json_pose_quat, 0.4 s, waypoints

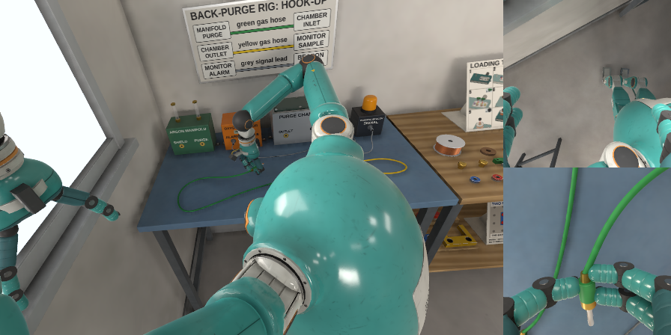R 351 -291 65, -1 -10 -100, 91 -42 3, 8, tips 0 -14 129, 12 9 131, -12 13 130. L 280 338 426, 0 0 -100, 0 -100 0, 126, tips 0 75 145, 12 -74 147, -12 -74 147. Base. Camera -83 395 723, 43 -66 -62, -88 -47 -10
{"right": {"position": [0.351, -0.291, 0.065], "rotation": [0.037, 0.843, 0.536, -0.032], "gripper": 0.008, "thumb": [0.000, -0.014, 0.129], "index": [0.012, 0.009, 0.131], "middle": [-0.012, 0.013, 0.130]}, "left": {"position": [0.280, 0.338, 0.426], "rotation": [0.000, 1.000, 0.000, 0.001], "gripper": 0.126, "thumb": [0.000, 0.075, 0.145], "index": [0.012, -0.074, 0.147], "middle": [-0.012, -0.074, 0.147]}, "base": [0.000, 0.000, 0.000]}

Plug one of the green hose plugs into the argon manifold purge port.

{"right": {"position": [0.452, -0.296, 0.062], "rotation": [0.085, 0.749, 0.657, 0.011], "gripper": 0.000, "thumb": [0.000, 0.002, 0.119], "index": [0.012, -0.005, 0.122], "middle": [-0.012, -0.001, 0.123]}, "left": {"position": [0.280, 0.339, 0.426], "rotation": [0.000, 1.000, 0.000, 0.000]}}
